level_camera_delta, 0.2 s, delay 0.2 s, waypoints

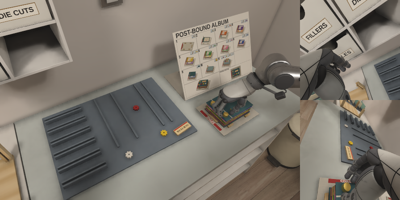R 298 620 501, 0 100 0, -100 0 -6, 31, tips 15 27 134, 26 74 136, 7 74 135, -11 44 71. L -336 307 265, 0 100 0, 65 0 -76, 104, tips 9 10 133, 25 -112 135, 7 -113 135, -11 -113 131. Base. Camera 1473, 0 74 67, 100 0 0

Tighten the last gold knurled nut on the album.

R500504500500500500501t500500500m500500500r500500500 L500500500500500500500 B500500500
